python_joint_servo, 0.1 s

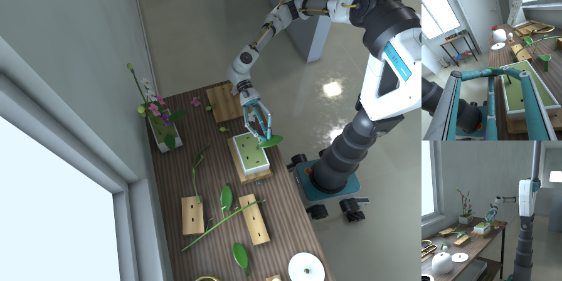R joints 25 60 -43 118 126 -57 63, 372 -41 137, -17 93 -32, 68 -12 -72, 7, tips 0 -8 198, 8 4 198, -12 6 199. Torso joints 403. Base. Camera 576 429 1079, 1 -48 -88, -98 18 -10
arm.servo_j([0.434, 1.046, -0.752, 2.068, 2.200, -0.993, 1.092])
arm.gripper.move(0.007)
arm.move_thumb(0.000, -0.008, 0.198)
arm.move_index(0.008, 0.004, 0.198)
arm.move_middle(-0.012, 0.006, 0.199)
torso.move(0.403)
base.move(0.000, 0.000, 0.000)

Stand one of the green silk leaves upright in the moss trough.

arm.servo_j([0.414, 1.046, -0.741, 2.054, 2.219, -0.998, 1.042])
arm.gripper.move(0.000)
arm.move_thumb(0.000, -0.005, 0.197)
arm.move_index(0.007, 0.005, 0.198)
arm.move_middle(-0.008, 0.005, 0.198)
